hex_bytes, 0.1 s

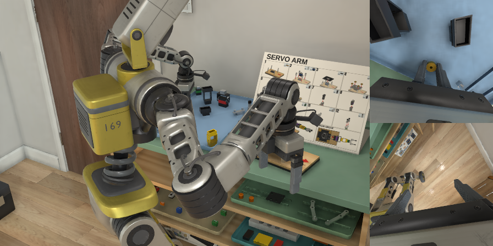R 182 627 912, 0 100 0, 44 0 -90, 110. L -38 855 1783, 0 100 0, -22 0 -98, 24. Base. Camera 876, -3 46 89, 100 6 0

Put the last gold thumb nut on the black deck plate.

80080080080080080000081C8117757FF7FF7D4E45800800800
